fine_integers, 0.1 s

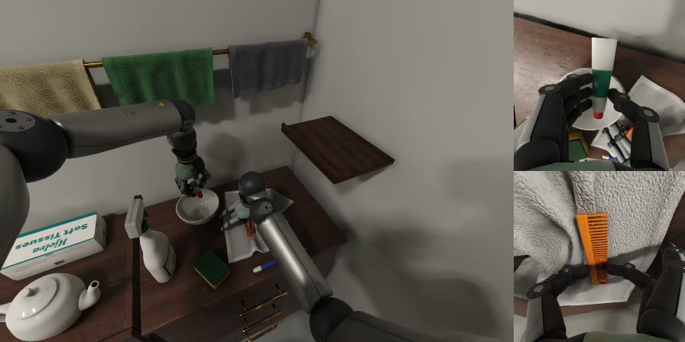R 588 -39 13, 21 7 -98, -9 99 5, 21, tips 0 -22 129, 23 90 138, 0 17 131, -23 90 138. L 683 134 110, 12 4 -99, 42 -91 1, 21, tips 0 21 145, 23 -18 146, 0 -18 146, -23 -16 147. Base. Head -8 42. Camera 139 -11 657, 73 -10 -67, -14 -99 0
58761,-3853,1311,-1173,29240,931,2145,0,-2225,12929,2303,9012,13789,0,1689,13097,-2303,9033,13762,68259,13443,10983,-30445,-6719,-2033,2120,0,2120,14486,2303,-1800,14648,0,-1770,14619,-2303,-1630,14655,0,0,0,-1396,7319

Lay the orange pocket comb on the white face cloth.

58758,-3881,1268,-1167,29243,932,637,0,-2025,12827,2303,9212,13789,0,1390,12898,-2303,9133,13762,68267,13430,10988,-30438,-6717,-2031,660,0,1638,14341,2303,-1566,14532,0,-1475,14522,-2303,-1401,14577,2,2,-4,-1392,7316
